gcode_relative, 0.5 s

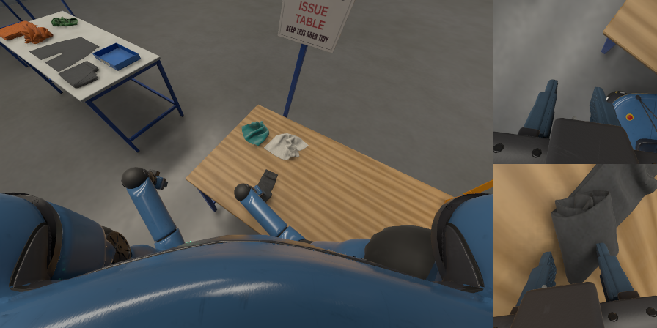R 387 -69 38, 22 -37 -90, 45 -78 43, 52. L 400 403 192, 32 15 -93, -15 -97 -21, 42. Base. Head 0 60. Camera 97 0 898, 50 0 -87, 0 -100 0

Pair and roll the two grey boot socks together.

T1 G91 G1 X3.6 Y-4.1 Z-11.3 A-1.9 B-1.1 C0.0 S48.9
